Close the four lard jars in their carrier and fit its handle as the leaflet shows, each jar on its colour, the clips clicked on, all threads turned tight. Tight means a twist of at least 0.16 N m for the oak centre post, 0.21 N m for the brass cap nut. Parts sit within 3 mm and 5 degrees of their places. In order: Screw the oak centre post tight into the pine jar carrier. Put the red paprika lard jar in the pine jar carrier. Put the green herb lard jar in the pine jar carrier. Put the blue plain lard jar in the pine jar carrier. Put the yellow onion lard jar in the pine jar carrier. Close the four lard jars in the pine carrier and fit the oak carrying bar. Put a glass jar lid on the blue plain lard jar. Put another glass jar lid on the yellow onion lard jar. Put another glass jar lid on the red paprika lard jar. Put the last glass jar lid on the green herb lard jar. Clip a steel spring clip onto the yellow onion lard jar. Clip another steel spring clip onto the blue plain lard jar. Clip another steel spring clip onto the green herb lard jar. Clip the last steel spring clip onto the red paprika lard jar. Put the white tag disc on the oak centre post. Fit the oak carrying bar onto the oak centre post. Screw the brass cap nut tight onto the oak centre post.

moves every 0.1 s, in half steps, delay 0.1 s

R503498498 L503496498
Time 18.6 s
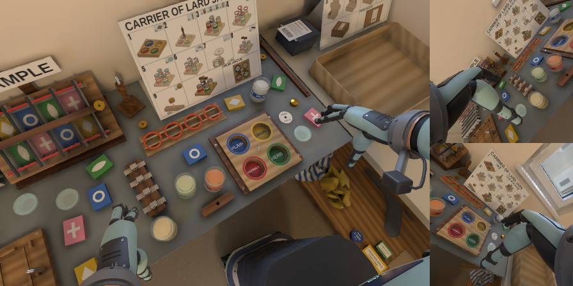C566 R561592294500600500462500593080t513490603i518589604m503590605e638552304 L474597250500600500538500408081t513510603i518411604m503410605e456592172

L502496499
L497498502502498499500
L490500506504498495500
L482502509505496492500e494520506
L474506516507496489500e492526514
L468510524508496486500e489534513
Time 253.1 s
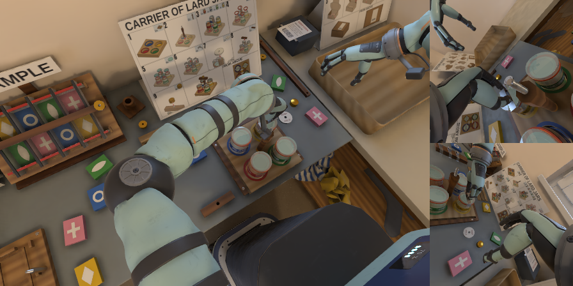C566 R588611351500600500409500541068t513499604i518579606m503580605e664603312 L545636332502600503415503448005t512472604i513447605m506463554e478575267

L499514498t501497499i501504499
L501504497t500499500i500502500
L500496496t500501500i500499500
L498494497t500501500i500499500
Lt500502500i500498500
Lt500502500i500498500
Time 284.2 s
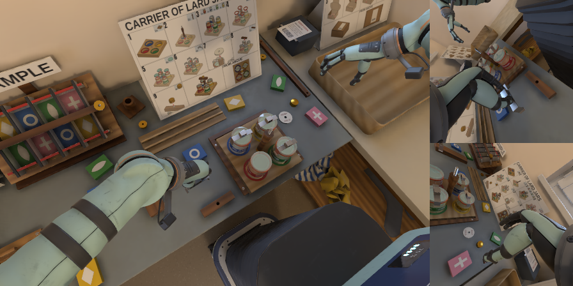C566 R588611352500600500409500541068t513499604i518579606m503580605e664603312 L497632285499600500416499445008t513476604i513446605m505464563e443563214

L592472531502502499500
L592472531e526490580
L591474533
L590474532
L586480529
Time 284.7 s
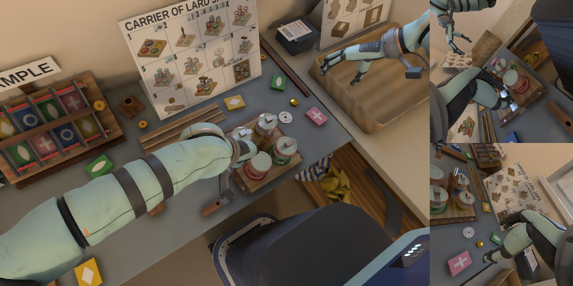C566 R588611352500600500409500541068t513499604i518579606m503580605e664603311 L523626295499600500416499446008t513476604i513446605m505464563e449561236

L578492525502502499500
L557508517
L526522508
L507522500
hold
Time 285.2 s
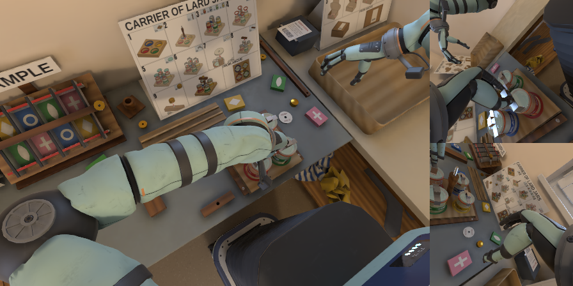C566 R588611352500600500409500541068t513499604i518579606m503580605e664603311 L538628301499600500415500447008t513476604i513446605m505464563e459563251

L498500497
L498498497500500500500
hold
hold
hold
hold
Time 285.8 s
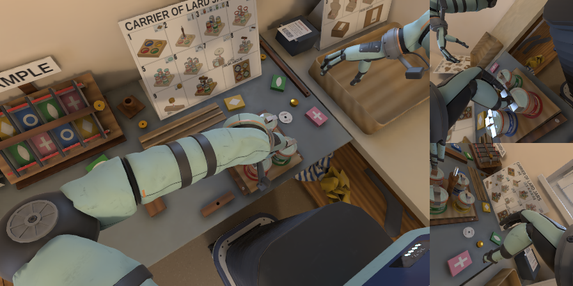C566 R588611352500600500409500541068t513499604i518579606m503580605e664603311 L538628301499600500415500447008t513476604i513446605m505464563e459565251

hold
hold
L499500494502500499500
L499502494506502499500
L499502494507502500500
L499504494507500500500
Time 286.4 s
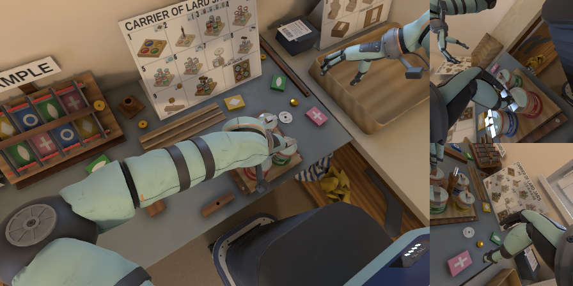C566 R588611352500600500409500541068t513499604i518579606m503580605e664603311 L538629300500600503415502448008t513476604i513446605m505464563e458566250

L500514496
L500522496
L501522497502502499500
L501516497
L499508498
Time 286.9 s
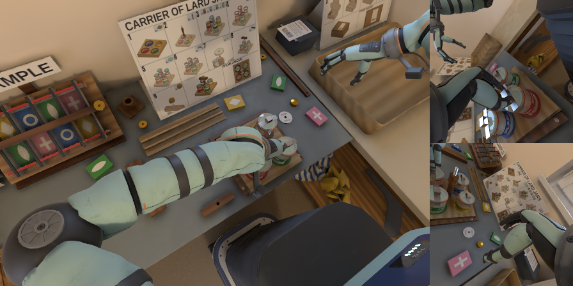C566 R588611352500600500409500541068t513499604i518579606m503580605e664603311 L538634300500600506415503448008t513476604i513446605m505464563e458570249

hold
Li500501500
hold
hold
L500500496
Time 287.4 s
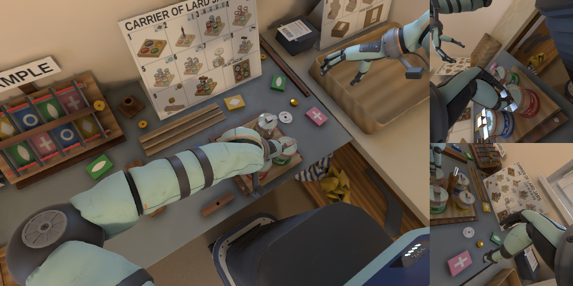C566 R588611352500600500409500541068t513499604i518579606m503580605e664603311 L538635300500600506415503448008t513475604i513446606m505464563e458571249

L500502496
L498504497
L499504498i501502499
L499506498
L499508498i500502499
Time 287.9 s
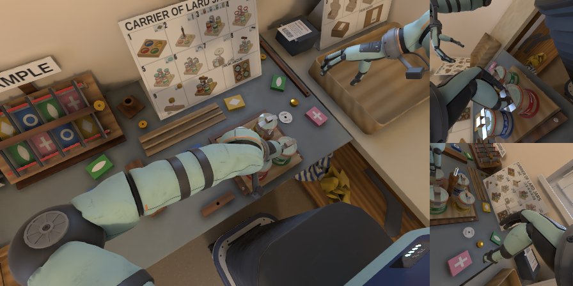C566 R588611351500600500409500541068t513499604i518579606m503580605e664603311 L538636300500600506415503448008t513475604i513446605m505464563e458572249

L499510498
L498512497t501492498i501508498m500500498
L498514497t502483495i503515495m500500497
L499516498t503475490i504523490
L499516498i504524490m500500497
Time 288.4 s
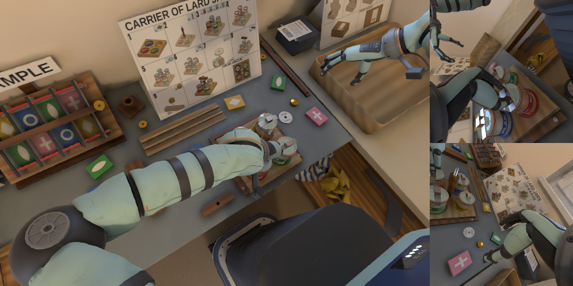C566 R588611351500600500409500541068t513499604i518579606m503580605e664603311 L538636300500600506415503448006t513474604i514447605m505464561e458572249

Lt503479492i503522491m500500497
hold
Lt503483494i504519493m500500497
Lt502487496i503514495m500500498
L497506499t501494498i501506498m500500499
L498498497t499500500i499500500m500500502
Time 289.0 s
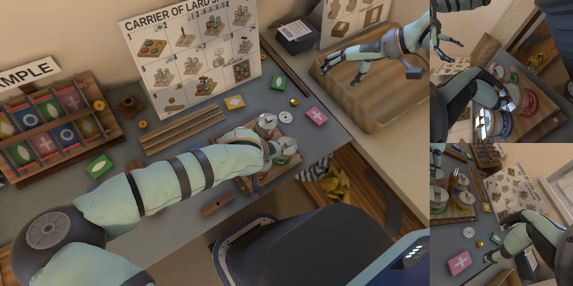C566 R588611351500600500409500541068t513499604i518579606m503580605e664603311 L538636300500600506415503448004t513472603i515447605m505463556e458572249

L500494496t499501500i499499500
Lt499502500i499499500
Lt499502500i499499500
Lt499504500i499497500
Lt500503500
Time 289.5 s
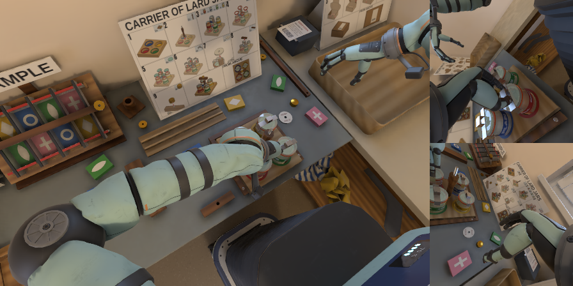C566 R588611352500600500409500541068t513499604i518579606m503580605e664603311 L538636300500600506415503448008t512474603i513444605m505463558e458572249

Lt500503500
Lt501501501i500501500m500500504
L500498500t501500501i500502500
Lt502487497i502514496m500500502
Lt500498500i500503500m500500501
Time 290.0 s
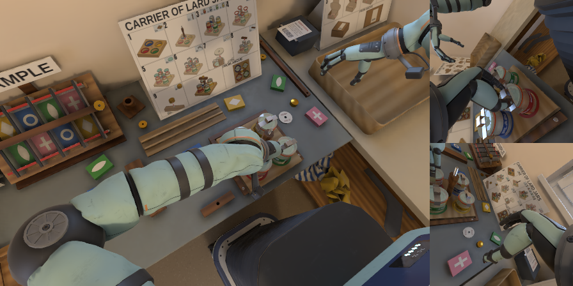C566 R588611352500600500409500541068t513499604i518579606m503580605e664603311 L538636300500600506415503448012t512478604i513443605m505464561e458572249

Lt501491498i501509498
L499496498500496500500t502477491i504524490m500500498
L499496498500492500500t505466482i507534480m500500497
L501498497501492502500t504470484i506530483
L501496497500492500500t503473488i504526487m500500497
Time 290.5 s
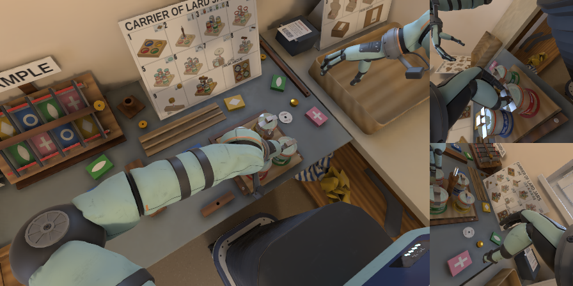C566 R588611352500600500409500541068t513499604i518579606m503580605e664603311 L538636301500600506416503446004t513472603i514448605m505464560e458573249

L499496498500492500500t502479492i503521491
L499498498500492500500t502485495i502515494m500500497
Lt501490497i499511496
Lt503493498i497508497m500500497
Lt503495499i499505499
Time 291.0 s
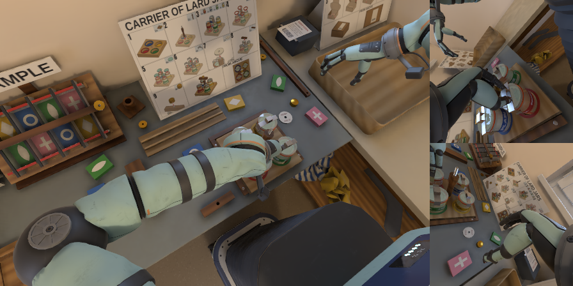C566 R588611352500600500409500541068t513499604i518579606m503580605e664603311 L538636301499600506420503440005t511473604i515448605m505464556e458574249

Lt504497499i500503499m500499499
Lt503497500i500502500
L500498496502496499500t503498500i500502500m500500502
L500498496502490499500t502495499i500504499
L501496497500488500500t502496499i500504499
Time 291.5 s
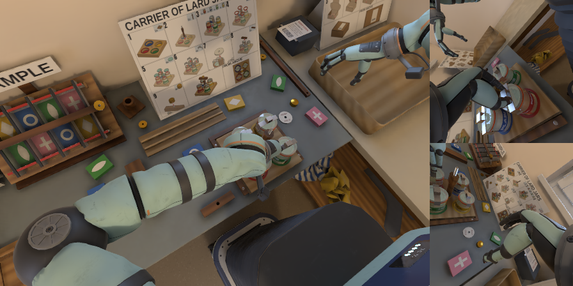C566 R588611352500600500409500541068t513499604i518579606m503580605e664603311 L538636301500600506421503439007t513474604i513446605m505463554e458574248

L501498497500488500500t501497499i500503499m500500501
L499498498t501498499i500502499m500500502
Lt501499500i500501500
Lt501498500i500502500m500500502
Lt501494499i501506499
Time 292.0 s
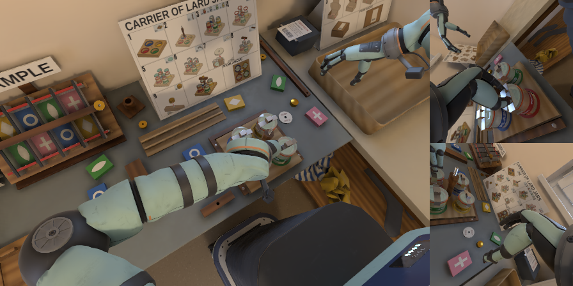C566 R588611352500600500409500541068t513499604i518579606m503580605e664603311 L538636301499600506425503434007t513475604i513446605m506464557e458576248

L501496497500498500500t501492498i501508498m500500499
Lt500497499i500503499m500500499
Lt500501500i500499500
Lt500502500i500498500
Lt500502500i500497500
Lt501503500i500497500
L499498498t501504500i500495500m500500501
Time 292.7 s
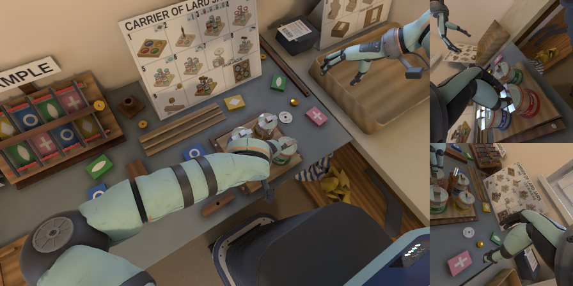C566 R588611352500600500409500541068t513499604i518579606m503580605e664603311 L538636301499600506426503433009t513476605i513445605m506464557e458577248

Lt500504500m500500502
Lm500500504
Lm500500504
hold
hold
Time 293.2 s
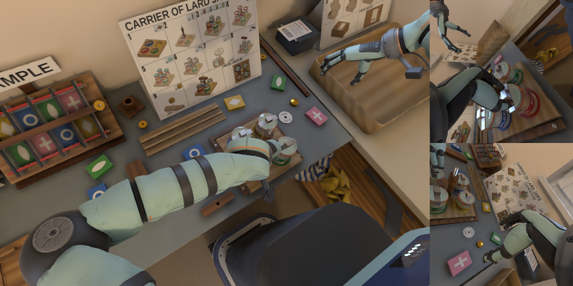C566 R588611352500600500409500541068t513499604i518579606m503580605e664603311 L538636301499600506426503433016t513480604i513440605m506464561e458577248

hold
Rt500499500i499502500m500493499
Rt500495500i497505500m500477491
Rt500492499i496508499m501462474
Rt500492499i496507498m502466463
Rm502482468
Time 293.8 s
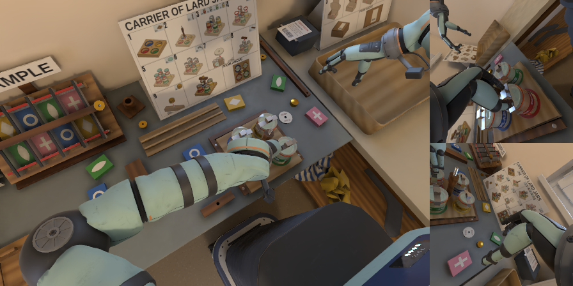C566 R588611352500600500409500541061t513493604i515587605m504547588e664603311 L538636301499600506426503433016t513481604i513440605m506464562e458577248

hold
Rm500499493
hold
hold
R491512496500504500500t500508501i500496501 L500478496
R481532495500510500500t500512498i500490497 L494458494
